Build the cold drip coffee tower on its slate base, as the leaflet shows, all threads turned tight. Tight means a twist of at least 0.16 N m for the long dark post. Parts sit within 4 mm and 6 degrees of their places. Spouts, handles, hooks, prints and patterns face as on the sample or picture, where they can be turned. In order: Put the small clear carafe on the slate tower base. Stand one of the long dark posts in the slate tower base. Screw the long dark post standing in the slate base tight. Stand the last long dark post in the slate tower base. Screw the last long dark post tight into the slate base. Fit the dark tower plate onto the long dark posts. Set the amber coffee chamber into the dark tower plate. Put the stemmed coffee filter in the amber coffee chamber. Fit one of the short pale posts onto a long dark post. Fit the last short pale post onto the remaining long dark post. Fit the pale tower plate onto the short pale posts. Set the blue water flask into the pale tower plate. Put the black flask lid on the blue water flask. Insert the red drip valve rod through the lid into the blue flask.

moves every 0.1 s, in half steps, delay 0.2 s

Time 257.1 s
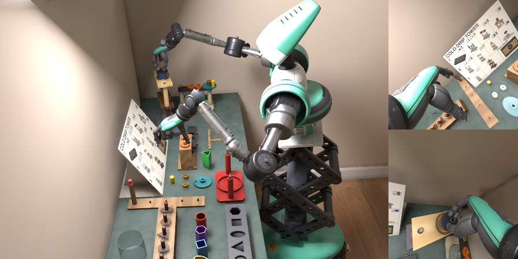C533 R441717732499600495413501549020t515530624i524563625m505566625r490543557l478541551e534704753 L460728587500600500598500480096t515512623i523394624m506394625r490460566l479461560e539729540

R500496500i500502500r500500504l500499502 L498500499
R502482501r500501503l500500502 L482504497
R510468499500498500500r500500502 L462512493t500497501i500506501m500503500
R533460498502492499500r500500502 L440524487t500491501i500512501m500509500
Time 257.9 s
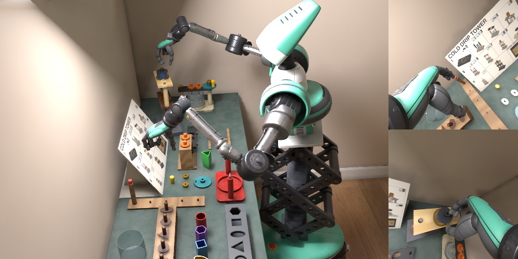C533 R452708731499600497408500540029t515525624i524569625m506569625r490541565l479540558e539703759 L444735583501600501598499480077t515500624i524410626m506406625r490460566l479461560e531732545

R604492499501484498500 L415552482499494502500t500486500i500511500m500512500
R604492499501486498500 L415556490499494502500t500488500i500512500m500512500
R602492500501488498500 L418558500499494502500t500490500i500505500m500512500
R600494499501490496500 L424560504t500492500i500505500m500505500
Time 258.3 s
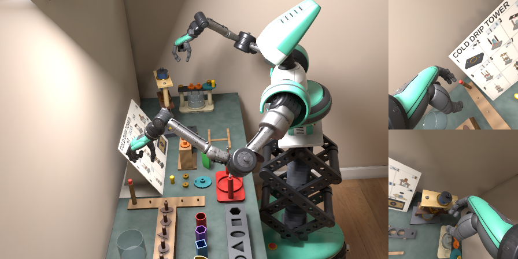C533 R474706731499600499404499529029t515525624i524569625m506569625r490541566l478539559e552706770 L425746579501600500599499484047t515485624i524424626m506421625r490460566l479461560e522735554

R594494500499490496500e562492533 L435562505t500498500m500504500
R573496501499492498500e559486528 L457554503t500497500
R550496499499494498500e541486517 L479540500t500493499i499505499m500506499r500499499l500500499
R527498498 L494524500t500498500i500501500m500501500r500499500l500500501
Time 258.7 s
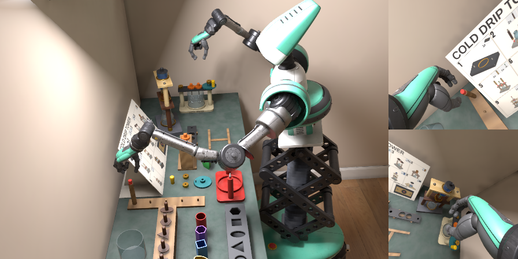C533 R493705732500600500403500523029t515525624i524569625m506569625r490541566l478539559e565705778 L412759580501600500599499485035t515478624i524429626m506429625r490460566l479461560e515736564

Ll500500501
hold
Li500499500
Ll500500499
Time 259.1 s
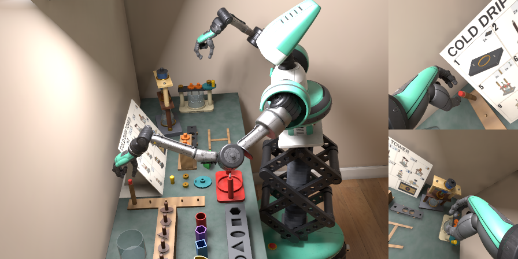C533 R496704731501600500402501521029t515525624i524569625m506569625r490541566l478539559e568704779 L411762580500600500599500486031t515476624i524430626m506430625r490459566l479461560e515737564

hold
hold
L505516496
L509534495
L509540495
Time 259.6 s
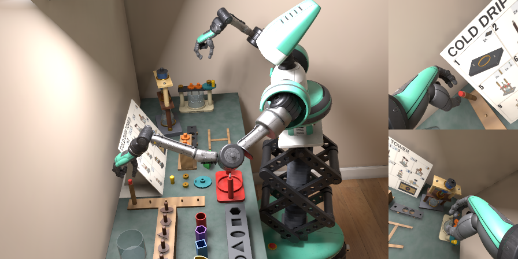C533 R496704731501600500402501521029t515525624i524569625m506569625r490541566l478539559e567704779 L411763580500600500599500486031t515476624i524430625m506430625r490459566l478461559e515737564

L506534498
L502522499
hold
hold
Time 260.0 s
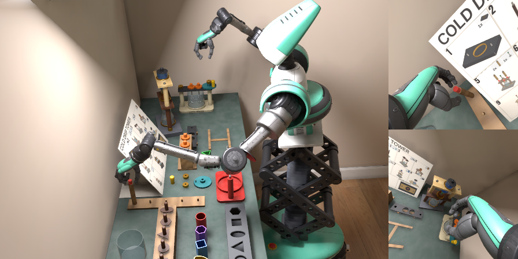C533 R496704731501600500402501521029t515525624i524569625m506569625r490541566l478539559e567704779 L412770579500600500599500486031t515476624i524430625m506430625r490459566l478461559e517740563

Lt500497500i500503500m500503500
Lt500495500i500505500m500505500
Lt500495500i500505500
Lt500495500i500506500m500505500
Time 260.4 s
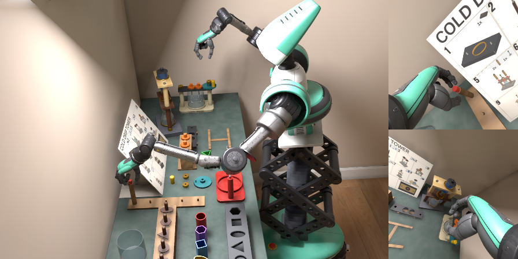C533 R496704731501600500402501521029t515525624i524569625m506569625r490541566l478539559e567704779 L412770579500600500599500486026t515474624i524432626m506432625r490459566l478461559e517740563

Lt500496500i500506500m500505500
Lt500496500i500506500m500505500
Lt500496500i500502500m500505500
Lt500496500i500500499m501505500
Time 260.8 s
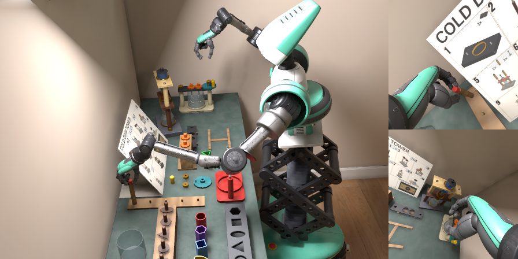C533 R496704731501600500402501521029t515525624i524569625m506569625r490541566l478539559e567704779 L412770580500600500599500486015t515468624i524439626m506439625r490459566l478461559e517740563

Lt500495500
Lt500496499i499505499m500501499r500500499
Lt500493497i499508499m499502498r500500497l501500498
Lt501490496i499509498m499504497
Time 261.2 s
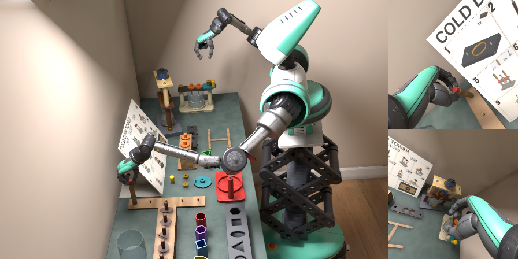C533 R496704731501600500402501521029t515525624i524569625m506569625r490541566l478539559e567704779 L412770579500600500599500486010t515465625i524439625m507442626r490459566l478461559e517740563

Lr500500497l501499497
Lt502489497i498508498m500503499r500500497
Ll501499498
Lr500500497l500500498
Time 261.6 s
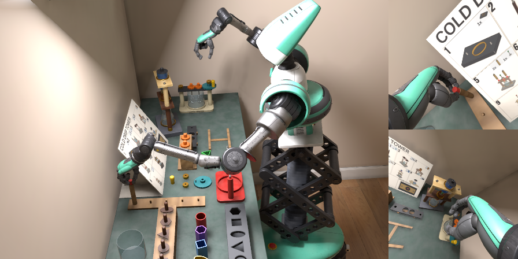C533 R496704731501600500402501521029t515525624i524569625m506569625r490541566l478539559e567704779 L412770579500600500599500486007t515465624i524441626m506444624r490460563l479460557e517740563

Li499509497l500500498
L500496500
L500480500r500499497l500499498
L500460500
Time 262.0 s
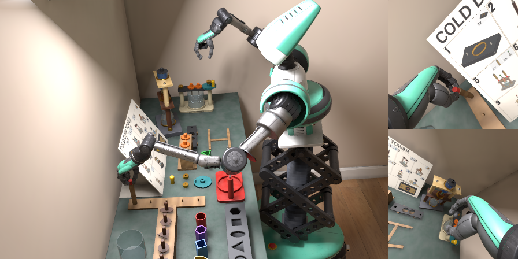C533 R496704731501600500402501521029t515525624i524569625m506569625r490541566l478539559e567704779 L412770579500600500599500486007t514465624i525441626m506444624r490460560l479460554e517740563

L500432500
L500410500t503489496m500501500r500499498l500499498
L500400500
L500402500
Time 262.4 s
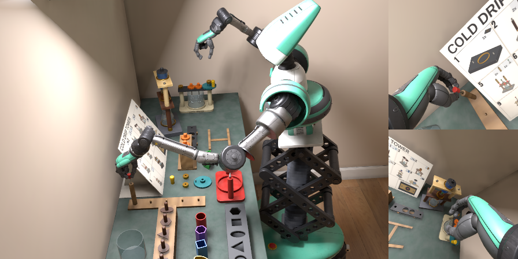C533 R496704731501600500402501521029t515525624i524569625m506569625r490541566l478539559e567704779 L412760579500600500599500486007t514465624i525441626m506445624r490459557l478459552e516738563

L502414501
L507426502
L514418506
L521404508
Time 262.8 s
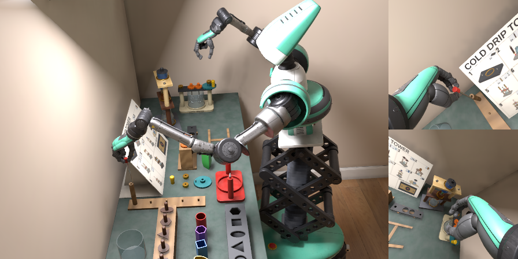C533 R496704731501600500402501521029t515525624i524569625m506569625r490541566l478539559e567704779 L413740580500600500599500486007t514464624i525441626m506444624r490458556l478458551e512729565

L524396509
L526394511
L526394511t504489497i497509497r500499500
L526394511e489440512
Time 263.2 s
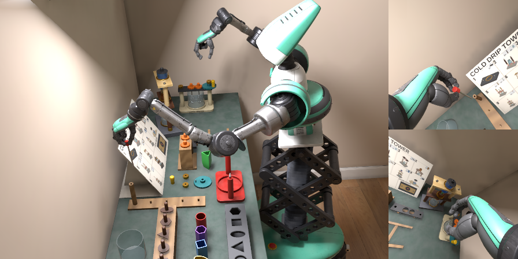C533 R496704731501600500402501521029t515525624i524569625m506569625r490541566l478539559e567704779 L417720581500600500599500485007t514464624i525441626m506444624r490458556l478458551e509722566

L526394511
L526394511
L526396511
L524402511
